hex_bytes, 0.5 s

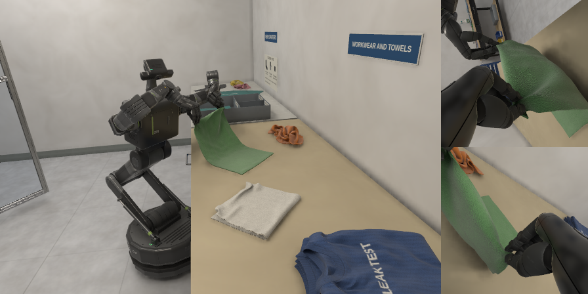R -154 440 1466, 17 98 -4, 96 -18 -22, 0, tips 16 40 124, 22 53 127, 3 49 125, -13 47 122, -28 49 109. L -23 414 1643, 61 64 -47, 67 -10 73, 0, tips 20 -43 123, 23 -58 128, 2 -47 125, -12 -47 122, -28 -49 109. Base. Camera 1458, -2 37 93, 100 6 0

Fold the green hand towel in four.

7718E88318007EE854FFF80080080080080080080080080080080080080080080075E7F78EB8198697C7FFF800800800800800800800800800800800800800800800800800800
